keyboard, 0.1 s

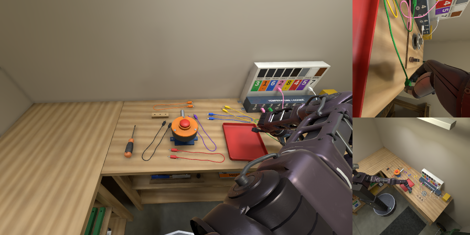R 508 574 362, 39 75 -54, 81 -1 58, 1, tips 13 30 104, 13 50 105, 6 38 53, -8 34 48, -18 34 43. Base. Head -37 46. Camera 631, 0 72 69, 100 0 0

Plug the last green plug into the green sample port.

> r20 x1
